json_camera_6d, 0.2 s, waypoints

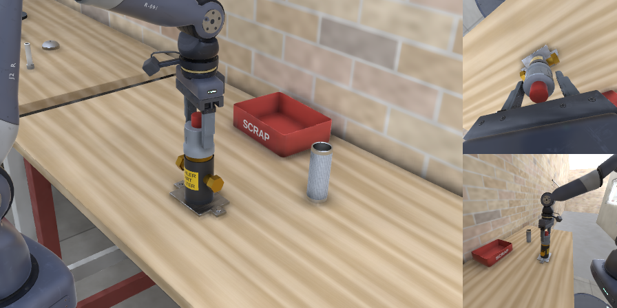R -61 -40 1114, -2 87 50, -45 -45 77, 65. Base. Camera 1509, 2 -87 -49
{"arm": {"position": [-0.061, -0.040, 1.114], "rotation": [-0.895, 0.202, -0.398, -0.446, -0.453, 0.772], "gripper": 0.065}, "base": [0.000, 0.000, 0.000]}

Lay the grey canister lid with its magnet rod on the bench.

{"arm": {"position": [-0.061, -0.040, 1.114], "rotation": [-0.933, 0.148, -0.327, -0.358, -0.471, 0.806], "gripper": 0.072}, "base": [0.000, 0.000, 0.000]}
